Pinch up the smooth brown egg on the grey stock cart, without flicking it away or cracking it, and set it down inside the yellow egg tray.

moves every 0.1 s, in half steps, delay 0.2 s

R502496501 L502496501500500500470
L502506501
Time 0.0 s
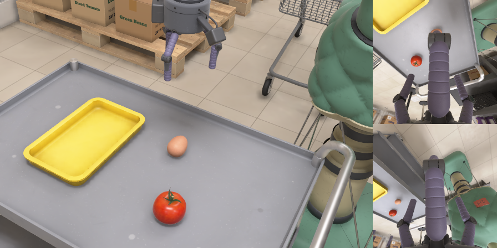C539 R528601548500600500548500588102e599491565 L505610435500600500548500588102e567487434

L502524501
L503556504
L502586505
L504610506
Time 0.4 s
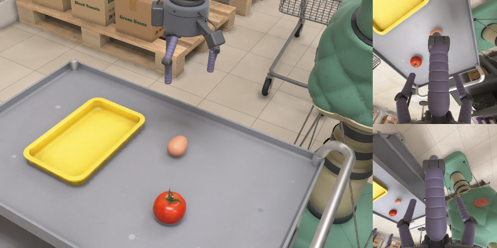C539 R528601548500600500548500588102e599491565 L505612435500600500548500588090e566487434

L504620506
L504620506
R504498500 L504614506
L503592504
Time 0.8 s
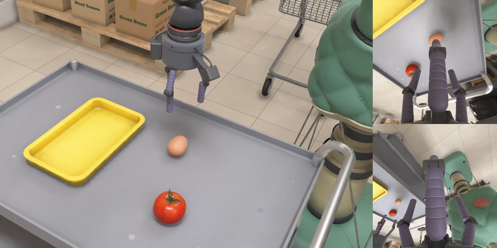C539 R528601548500600500548500588102e599491565 L505632436501600500548499588072e556497432

L504568502
L502538501
hold
hold
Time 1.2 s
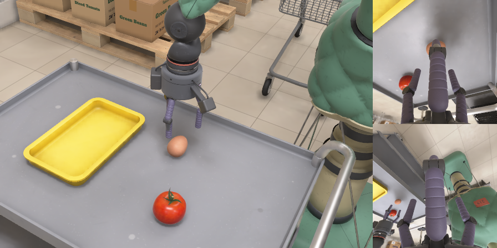C539 R528601548500600500548500588102e599491565 L505647437501600500548499588072e548509430

hold
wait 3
L504494500
L504492500
hold
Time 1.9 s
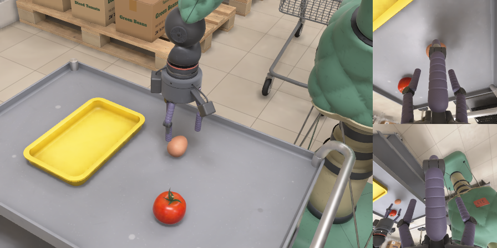C539 R528601548500600500548500588102e599491565 L505649437500600500548500588072e546511430

hold
hold
L502514501
L502532501
L502556501
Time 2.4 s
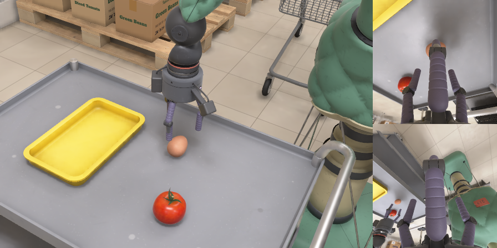C539 R528601548500600500548500588102e599491565 L505649437500600500548500588072e547511430

L499566502
L502564501
L502550501499500502485
L502532501
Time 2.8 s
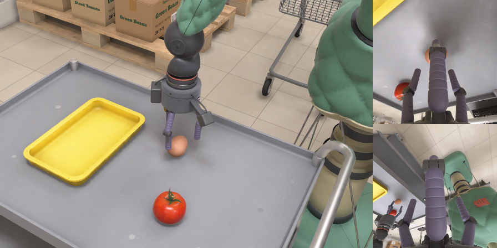C539 R528601548500600500548500588102e599491565 L505657437501600500548500588072e543518430

L502516501
hold
L502500501
hold
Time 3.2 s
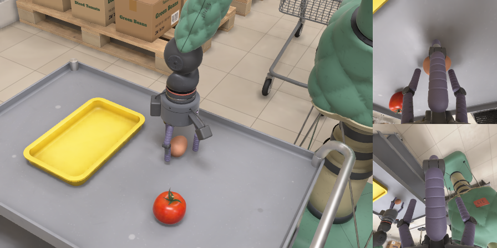C539 R528601548500600500548500588102e599491565 L505665437500600500548500588069e541524429

L502496501500502500480
hold
hold
hold
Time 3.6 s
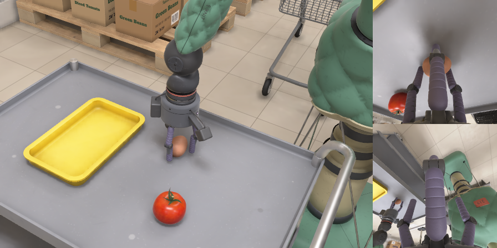C539 R528601548500600500548500588102e599491565 L505665437500600500548500588050e541524429

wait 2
L495488502500500500490
L481480502
L454478504
L428480507
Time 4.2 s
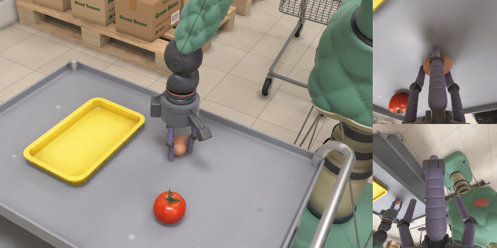C539 R528601548500600500548500588102e599491565 L505665437500600500549500587044e540524429

L409468509
L401454512499498502500
L395446511
R504496502 L392452512
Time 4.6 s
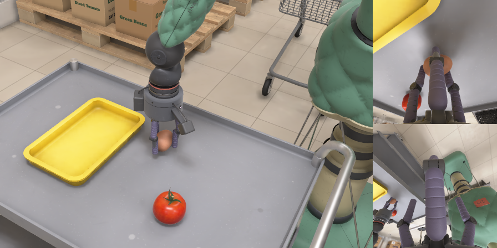C539 R528601548500600500548500588102e599491565 L494662438501600500549500587044e538525432

L388476510
L390502511502500501500
L399530511
L411544510
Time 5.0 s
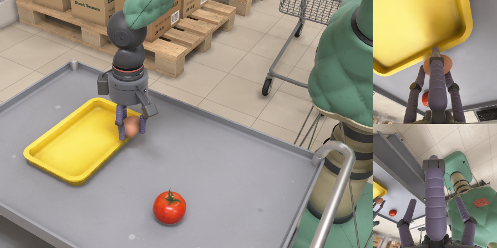C539 R528601548500600500548500588102e599491565 L475654440500600499548500588044e533528436

L429542508
L448530506
L470518503
L486510502
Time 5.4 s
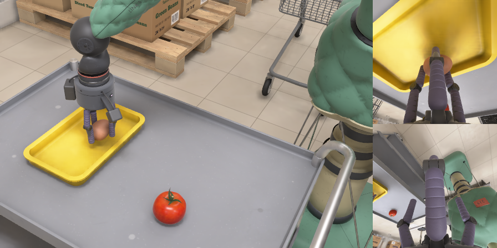C539 R528601548500600500548500588102e599491565 L458661442501600501548499588044e526544441

hold
L500500500
hold
hold
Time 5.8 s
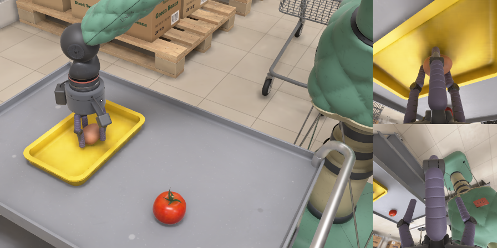C539 R528601548500600500548500588102e599491565 L454664442500600500548500588044e525550443

L504498502500500500518
hold
hold
hold
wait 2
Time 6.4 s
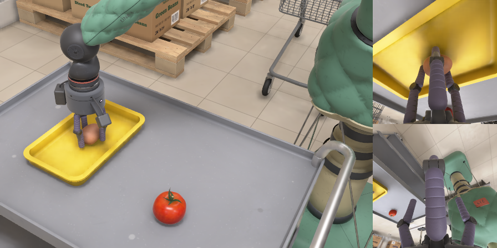C539 R528601548500600500548500588102e599491565 L454664442500600500548500588050e525551443

L503492499
L503484499
L503470499
L502444501
